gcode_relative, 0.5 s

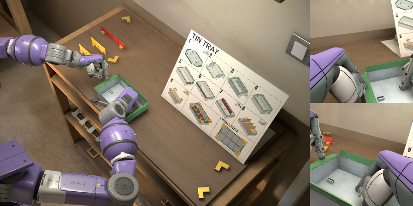R 586 -43 27, 17 45 -88, 96 11 25, 0, tips 21 44 80, 18 46 124, 6 44 74, -10 40 66. L 586 65 69, 14 -51 -85, -99 -5 -13, 0, tips 21 -44 80, 18 -46 124, 6 -44 74, -10 -40 66. Base. Camera 96 -785 1184, 39 45 -80, 74 -67 -1

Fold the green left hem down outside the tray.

T1 M100 (index) -0.4 1.2 1.0
T2 G91 G1 X0.6 Y12.5 Z-13.2
